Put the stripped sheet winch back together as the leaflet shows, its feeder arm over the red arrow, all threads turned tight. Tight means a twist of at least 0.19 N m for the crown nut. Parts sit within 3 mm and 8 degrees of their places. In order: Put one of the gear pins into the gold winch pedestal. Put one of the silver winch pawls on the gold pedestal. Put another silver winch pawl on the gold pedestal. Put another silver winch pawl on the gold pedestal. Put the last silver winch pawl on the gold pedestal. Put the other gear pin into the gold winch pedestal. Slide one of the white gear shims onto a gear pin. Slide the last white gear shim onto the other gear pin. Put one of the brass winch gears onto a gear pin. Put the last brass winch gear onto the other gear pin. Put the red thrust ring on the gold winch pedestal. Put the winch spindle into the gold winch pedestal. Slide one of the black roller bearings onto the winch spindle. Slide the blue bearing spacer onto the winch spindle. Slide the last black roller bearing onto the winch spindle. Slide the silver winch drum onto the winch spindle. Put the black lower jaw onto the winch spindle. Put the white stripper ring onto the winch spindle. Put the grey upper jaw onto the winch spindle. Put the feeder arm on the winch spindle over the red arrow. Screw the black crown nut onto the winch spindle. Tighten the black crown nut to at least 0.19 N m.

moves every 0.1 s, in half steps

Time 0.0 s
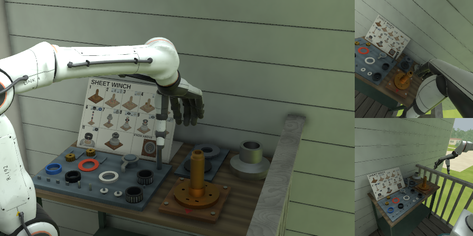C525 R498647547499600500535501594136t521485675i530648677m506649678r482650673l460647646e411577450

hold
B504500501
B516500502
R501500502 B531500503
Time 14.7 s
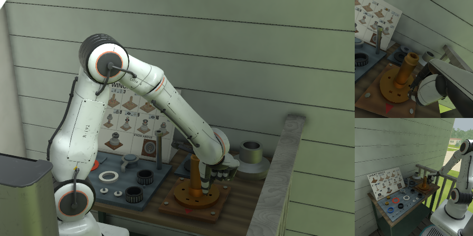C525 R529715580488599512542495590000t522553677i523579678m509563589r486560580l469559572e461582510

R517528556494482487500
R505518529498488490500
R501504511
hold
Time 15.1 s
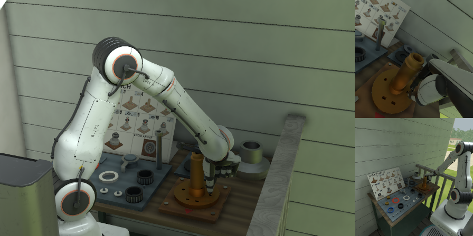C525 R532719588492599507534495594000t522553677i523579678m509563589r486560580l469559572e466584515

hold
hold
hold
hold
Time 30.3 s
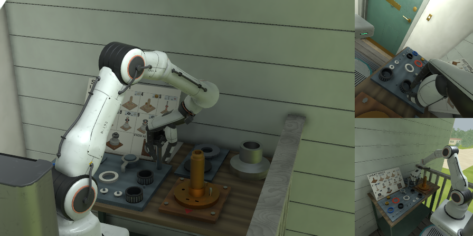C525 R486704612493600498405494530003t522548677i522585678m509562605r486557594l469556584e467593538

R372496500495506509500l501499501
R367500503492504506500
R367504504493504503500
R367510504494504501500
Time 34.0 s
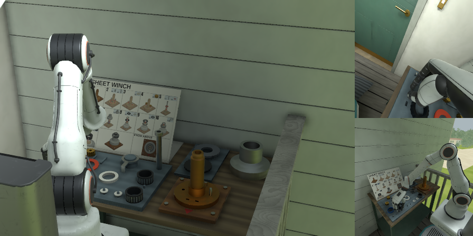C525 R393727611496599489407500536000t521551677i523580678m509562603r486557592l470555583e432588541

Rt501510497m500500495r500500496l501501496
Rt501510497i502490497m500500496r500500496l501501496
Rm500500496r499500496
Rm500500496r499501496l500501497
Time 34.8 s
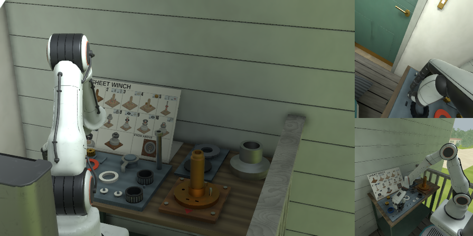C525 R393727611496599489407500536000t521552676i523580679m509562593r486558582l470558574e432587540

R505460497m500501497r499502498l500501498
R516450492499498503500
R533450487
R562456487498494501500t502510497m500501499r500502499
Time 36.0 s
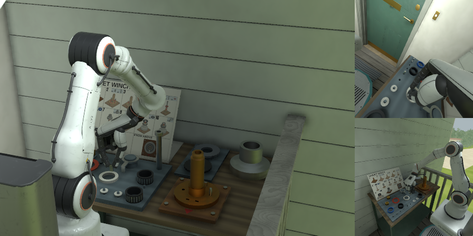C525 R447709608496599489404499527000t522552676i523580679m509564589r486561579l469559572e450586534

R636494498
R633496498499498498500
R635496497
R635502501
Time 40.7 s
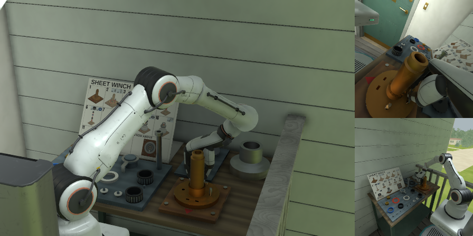C525 R520723606493599492408496539001t522550677i523581679m509564589r486561579l469559572e488612543

Rt500498500i500502500
Rt500498500i500503500
Rt501497500
hold
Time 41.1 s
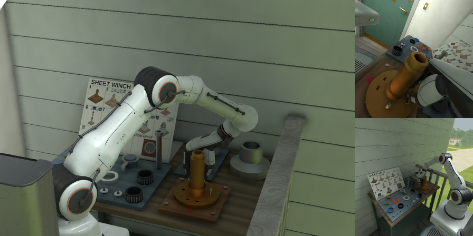C525 R520723606493599492408496539004t522549676i523584679m509564589r486561579l469559572e488612543

R499496498
R497480499499500498500t500497500
R493462503496500495500
R475446514487496486500t499500500m500500503r500499502l500499502
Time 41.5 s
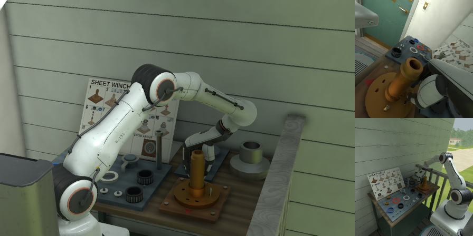C525 R519718607495599490408500539007t522546676i523585679m509564589r486561579l469559572e486610543

R453436522474496477500t499502500m500498507r501498506l500498505
R423428520464510470500i499500499m500496508r500498505l500497508
R401424511460526470500m499500507r500498508l501499505
R392430500461542472500m499501506r499500505l501500504
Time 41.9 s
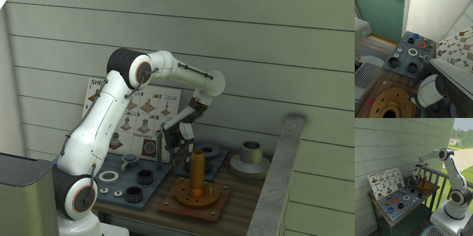C525 R503703608513592463416530545004t521548676i522585678m509562598r486558588l469557579e471599544

R389438494464554475500m500501505r499501505
R391456493469558477500m500500503r500500503l500500502
R395468496471558476500m500500503r500500503l500500502
R394480501470560474500m500500503r500499502l501500502
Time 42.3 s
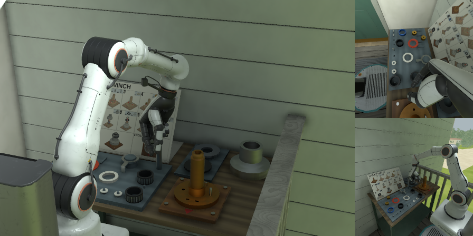C525 R479693606508577437449558564004t521548676i522585678m509562603r486558592l469557582e455590540

R396492504472562473500r500499502
R397504506474562472500m500500502l501499501
R398510508474562468500l500499501
R400514509475562465500
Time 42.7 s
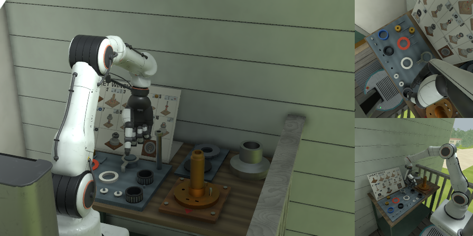C525 R456694607491562422497578563004t521548676i522585678m509562606r486557594l469556584e446589541

R400518509479564464500
R403518510486562460500t500499500l501500501
R400518509489562457500
R402518508494562454500
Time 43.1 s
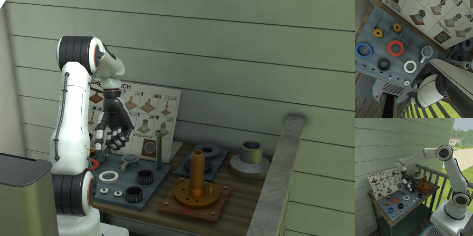C525 R434698609474560424548576543005t521548676i522585678m509562606r486557594l470556585e437590545

R401518506500560452500
R399518505503560450500
R399518505509556449500
R398518503517556450500
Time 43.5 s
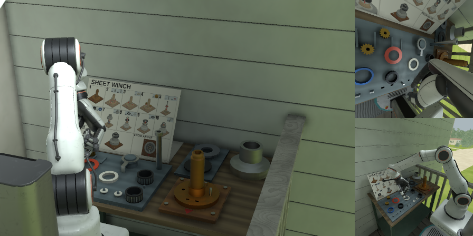C525 R411703611470575441586548517005t521547676i522585678m509562606r486557594l470556585e425592547

R399518501522554452500
R396520500528552452500
R401522500534546455500
R400524498539544460500
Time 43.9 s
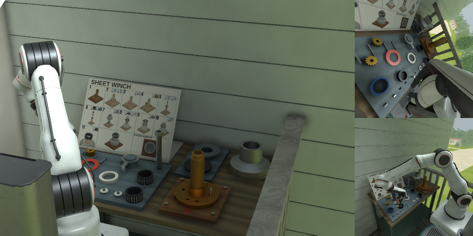C525 R390709613484595472598513488005t521547676i522585678m509562606r486557594l470556585e411595547

R403528495543542465500
R407534495547538467500
R423538496541530474500
R450536497529518487500
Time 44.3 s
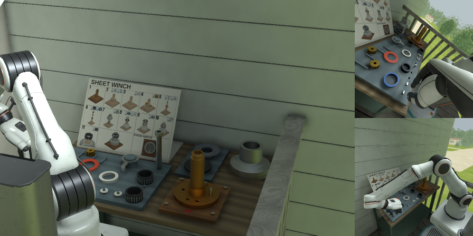C525 R374716614503600502594498467005t521547676i522585678m509562606r486557594l470556585e395602547

R477522498515508495500
R496506500
hold
hold
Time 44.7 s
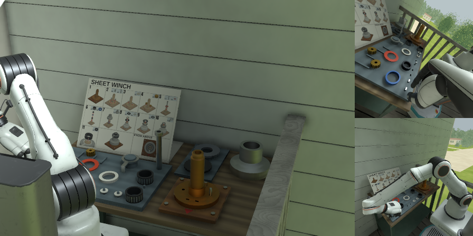C525 R371719614505599509593498464005t521547676i522585678m509562606r486557594l470556585e392604547

hold
hold
R504498498
hold
R504498498
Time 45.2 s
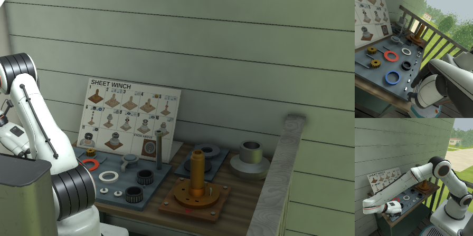C525 R371719614505600509593498464005t521547676i522585678m509562606r486557594l470556585e393604547

hold
hold
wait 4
R511514506503502501500
R520528510
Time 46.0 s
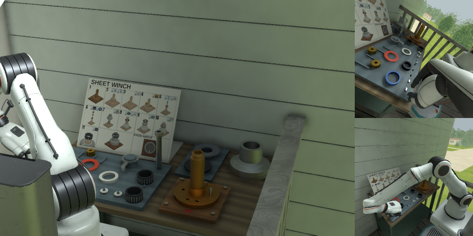C525 R372720615505599509593499463005t521547676i522585678m509562606r486557594l470556585e393604548

R519536509501500502500
R511534506t500502500i500499500
R505520502t500505500i500496500
R504506500
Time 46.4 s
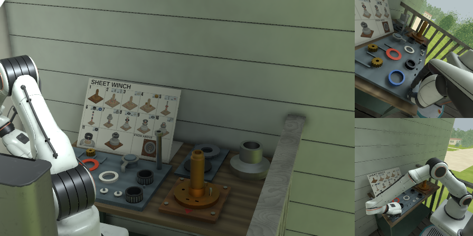C525 R374727617504599510593500463002t521550676i522583678m509562606r486557594l470556585e393607550

Rt500504500i500496500
Rt500501500i500499500
Rt501505498i501495498m500500498r500500498l500500498
Rt501508497i501492497m500499495r500500496l501500496
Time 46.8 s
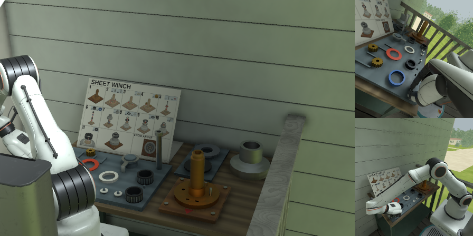C525 R375727617504599510593500463000t521551677i522582678m509562606r486557594l470556585e393606550

Rt501509497i501491497r500500496
Rm500500495r500500496l501501496
Rm500500495r500500496l501501496
Rr500500496
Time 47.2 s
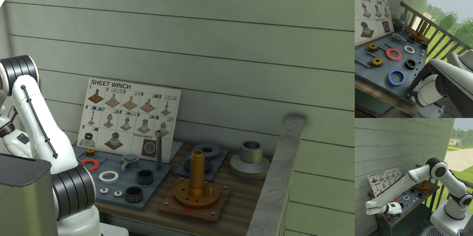C525 R375727617504599510593500463000t521552676i523581678m509562599r486557588l470557579e393606550

Rm500500496r500501496l500501497
Rm500500496r500501496l500501497
R501496497
R501478497m500500496r499501496l500501497
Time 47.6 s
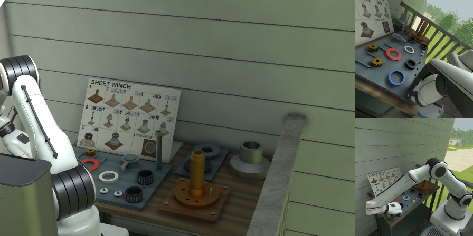C525 R375727617504599510593500463000t521552676i523581678m509562594r486558583l470558575e393606550

R504460498
R518450496501502502500m500501496r499502498l500501498
R540450490501506502500
R572454484500508500500m500501498r500502499
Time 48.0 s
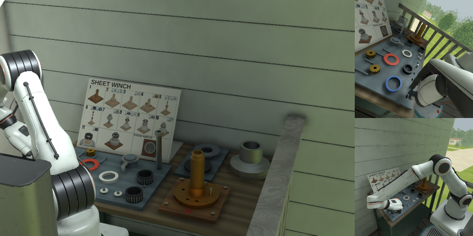C525 R379718616503599510592501462000t521552676i523581678m509563590r486559580l469559573e397601547

R602460477499510498500
R622470472499512498500
R629480469499512498500
R630488466496512497500
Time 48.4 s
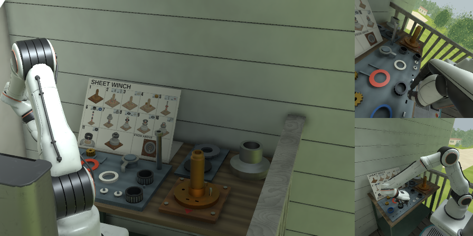C525 R403712611503599510589501455000t521552676i523581678m510564589r486560580l469559572e410590540

R632492465498512496500
R632494465498510496500
R629496464498508496500
R631498463
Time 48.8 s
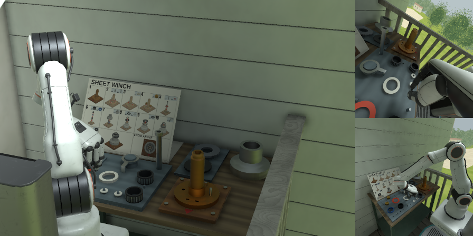C525 R431710604504600508586501449000t521552676i523581678m510564589r486560580l469559572e422584533

R633498463501504497500
R630498462
R631498459
R629500460
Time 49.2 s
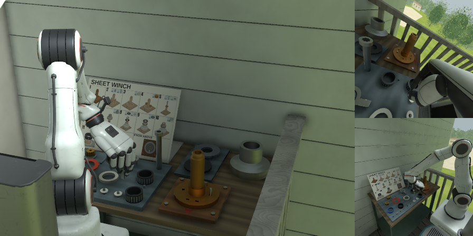C525 R459710596503600509585502447000t521552676i523581678m510564589r486560580l469559572e432580524

R629500460500498496500
R631502459500496496500
R628504458500494496500
R629506455499492494500
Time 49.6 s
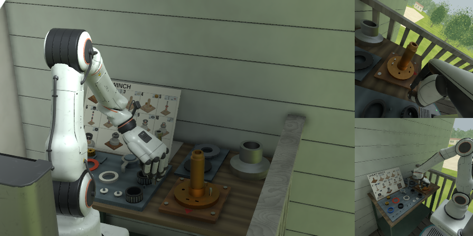C525 R486711588503600509587502450000t521552676i523581678m510564589r486560580l469559572e438579518

R627508456501490493500
R620514460501490493500
R613522463499490494500
R582530473499490494500
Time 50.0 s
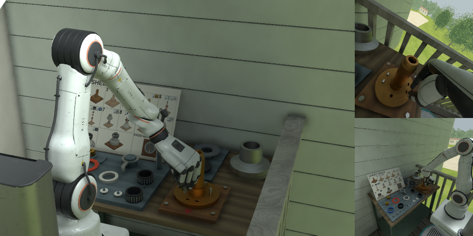C525 R512715580503599510590502457000t521552676i523581678m510564589r486560580l469559572e444579517

R554532484501492493500
R523520494
hold
hold
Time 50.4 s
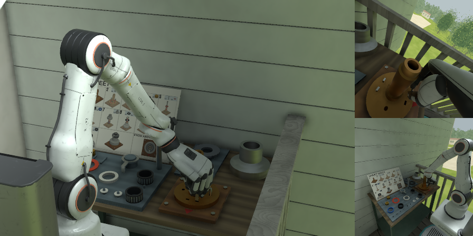C525 R519719578504599511592500461000t521552676i523581678m510564589r486560580l469559572e447580519

R500498500
hold
hold
hold
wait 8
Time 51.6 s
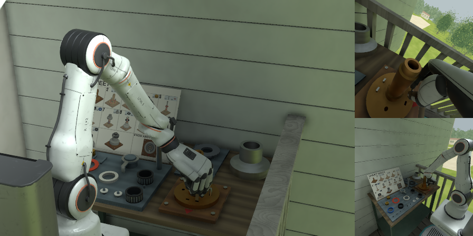C525 R520719578505599510592499461000t521552676i523581678m510564589r486560580l469559572e447580520

R498502501
R498504501497500499500
R498506501
R497506499
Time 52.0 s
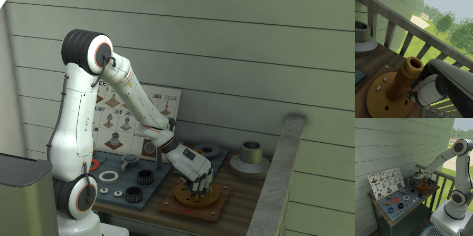C525 R519720578506599509592498461000t521552676i523581678m510564589r486560580l469559572e448581521

R499504498
R501502497
R501504497
R499508498
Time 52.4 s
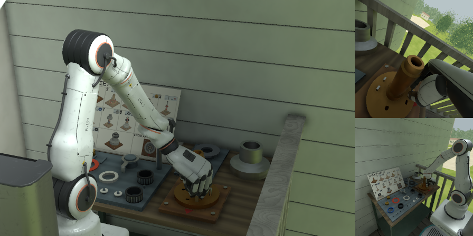C525 R519721578506599509592498461000t521552676i523581678m510564589r486560580l469559572e448581522

R499510498
R500510500
R500506500
hold
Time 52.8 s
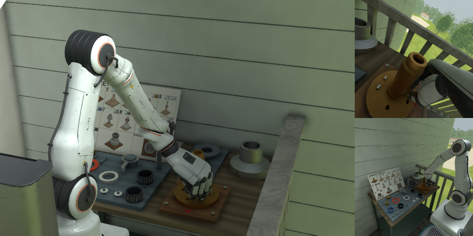C525 R519723578506599509592498461000t521552676i523581678m510564589r486560580l469559572e449582523

hold
R499500498t501506498i501494498
R499502498t500502499i500498499
Rt500499500i500501500
Rt500499500i500501500
Rt500499500i500501500
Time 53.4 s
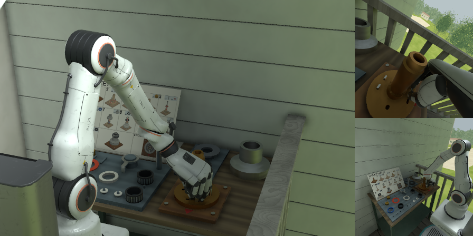C525 R519724578506599509592498461001t521550676i523582678m510564589r486560580l469559572e449582523

hold
hold
hold
R497482499
R494464501
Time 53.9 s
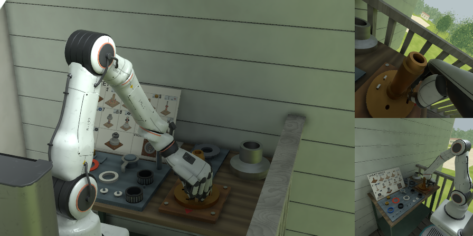C525 R519723578506599509592498461002t521550676i523582678m510564589r486560580l469559572e449581522

R471456505498504501500m500500502r500499501l500499501
R446462512496506502500t500499500i499502500m500499507r500500505l501498505
R412472523495506503500m500499505r500499505l500498504
R386482531494508505500m499499509r500498509l500498508
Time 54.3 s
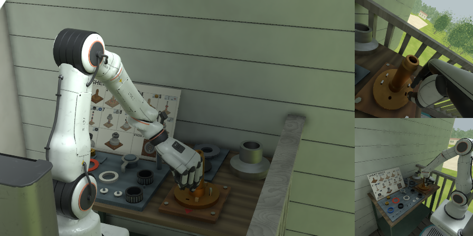C525 R511715580506600508591498458002t521550676i522584678m510563594r486560583l469557576e443579518

R371488536492508506500m499500506r500498507l501499506
R367494537493504508500m499501506r500499507l501499505
R369498537493502508500m500500503r500500503
R367500536494502507500m500500503r500500502l501500502
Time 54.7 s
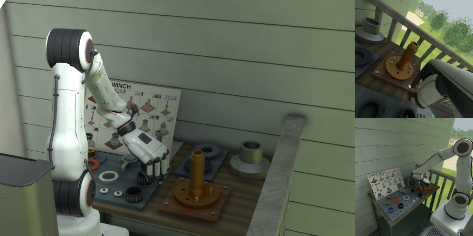C525 R480712588505600502588496453003t521549676i522584678m509563602r486557593l469555583e436580522

R367500536494500505500m500500503
R367500536495498504500t500499500i500501500m500500503
R368500535498496505500
R368500533498496505500
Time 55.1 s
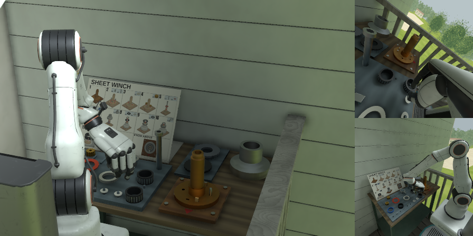C525 R451712595505600498589495454004t521548676i522585678m509562605r486557593l470556584e429582529

R365498532500496504500
R365500532502494504500
R365500532504494503500
R366500529505494502500
